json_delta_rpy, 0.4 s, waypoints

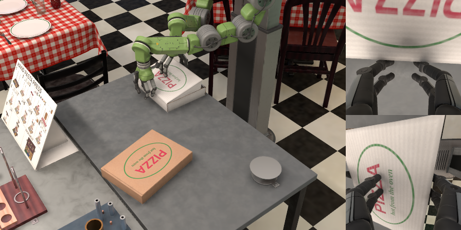R 405 -27 79, 12 1 -99, -99 -2 -12, 101, tips 18 -56 147, 18 61 146, -18 60 147, -18 -56 147. L 591 5 43, 2 0 -100, -2 100 0, 41, tips 18 29 146, 18 -28 146, -18 -28 146, -18 28 146. Base. Camera 1401 1438 1241, -43 -64 -63, -82 58 -3

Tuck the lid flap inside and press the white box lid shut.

{"right": {"position": {"x": -2.4, "y": 0.0, "z": -7.8}, "rotation": {"roll": 0.0, "pitch": 2.2, "yaw": 0.0}, "grip": 0.65, "thumb": {"thumb_x": 0.0, "thumb_y": 5.1, "thumb_z": 0.5}, "index": {"index_x": 0.0, "index_y": -11.9, "index_z": 2.0}, "middle": {"middle_x": 0.0, "middle_y": -10.2, "middle_z": 1.5}, "ring": {"ring_x": 0.0, "ring_y": 7.9, "ring_z": 1.5}}, "left": {"position": {"x": -0.4, "y": 0.4, "z": -1.6}, "rotation": {"roll": 0.0, "pitch": 0.1, "yaw": 0.2}, "thumb": {"thumb_x": 0.8, "thumb_y": -1.7, "thumb_z": -0.1}, "index": {"index_x": 0.0, "index_y": 0.2, "index_z": -0.1}, "middle": {"middle_x": 0.0, "middle_y": 0.9, "middle_z": -0.3}, "ring": {"ring_x": 0.0, "ring_y": -0.6, "ring_z": 0.0}}, "base": {"forward": -0.4, "left": -0.5, "turn_left": 0.0}}
